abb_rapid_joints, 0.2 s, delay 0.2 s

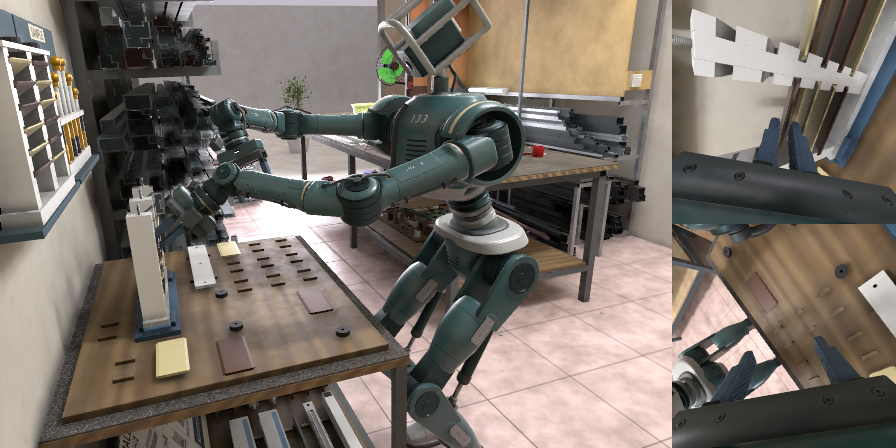R joints 92 28 -80 76 -68 95 -11, 496 -81 249, -23 34 -91, 84 -41 -36, 74. L joints 73 5 -68 56 -157 59 145, 740 30 193, 82 -2 -58, -58 0 -82, 13. Torso joints 293. Base. Camera 700 1107 532, -31 -90 -30, -94 34 -3
T_ROB_R: MoveAbsJ [91.8,27.9,-79.7,75.8,-67.6,94.9,-10.6], vmax, fine, tool0;
T_ROB_R: g_MoveTo 74.1;
T_ROB_L: MoveAbsJ [73.3,4.8,-68.0,55.5,-157.4,59.2,144.9], vmax, fine, tool0;
T_ROB_L: g_MoveTo 13.0;
Set_torso [293.4];
Set_base [0.0,0.0,0.0];

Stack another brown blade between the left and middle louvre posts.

T_ROB_R: MoveAbsJ [83.5,30.2,-86.8,90.4,-83.0,83.8,-13.5], vmax, fine, tool0;
T_ROB_L: MoveAbsJ [73.7,9.5,-66.8,67.4,-156.7,67.2,146.2], vmax, fine, tool0;
Set_base [0.0,-0.2,0.0];
